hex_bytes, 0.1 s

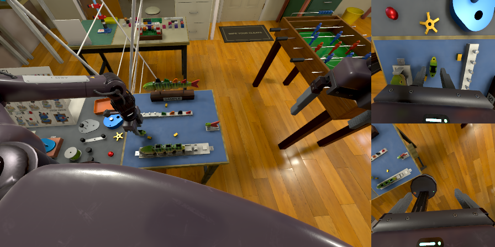R 309 270 182, 0 100 0, 95 0 -30, 110. L -235 641 349, 0 100 0, 3 0 100, 37. Base. Head 18 59. Camera 1499, 0 86 51, 100 0 0

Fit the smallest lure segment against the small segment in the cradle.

8008008008008008000007F8800832800800800AAC800800800800800
